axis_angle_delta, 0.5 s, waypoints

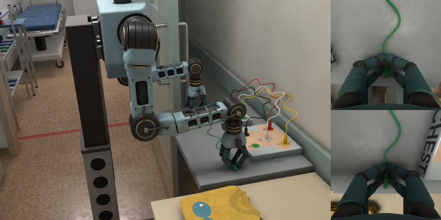R 369 -260 15, 3 1 -100, 100 5 3, 0, tips 19 -6 131, 19 9 131, -19 11 131, -19 -12 131. L 370 198 16, 3 -2 -100, -100 -2 -3, 0, tips 18 6 131, 19 -8 132, -19 -12 130, -19 11 130. Base. Camera -62 -1286 750, 17 89 -42, 98 -21 -5

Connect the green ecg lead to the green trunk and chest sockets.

right position: 0.7 0.4 3.6; rotation: 0.48 -0.81 -0.34 29.2; gripper: 0.0; thumb: 0.0 1.8 -1.0; index: 0.0 -2.6 -1.5; middle: 0.0 -2.4 -1.3; ring: 0.0 2.4 -1.3
left position: 1.5 -2.3 4.6; rotation: -0.55 -0.75 0.36 33.7; gripper: 0.1; thumb: 0.0 -1.8 -0.9; index: 0.0 2.6 -1.5; middle: 0.0 2.2 -1.0; ring: 0.0 -2.2 -1.1
base: 0.0 0.0 0.0
